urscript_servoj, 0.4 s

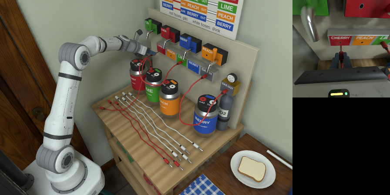R joints -11 37 78 -64 32 -106, 836 41 298, 74 -35 -58, -33 -93 13, 14. Torso joints 491. Base. Camera -83 -614 966, 57 47 -67, 56 -82 -9
servoj([-0.1910, 0.6544, 1.3678, -1.1192, 0.5631, -1.8566])
rq_move(222)
set_torso([0.491])
set_base([0.000, 0.000, 0.0000])

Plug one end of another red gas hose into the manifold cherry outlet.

servoj([-0.1911, 0.6543, 1.3678, -1.1183, 0.5636, -1.8572])
rq_move(254)
set_base([0.000, 0.000, 0.0005])
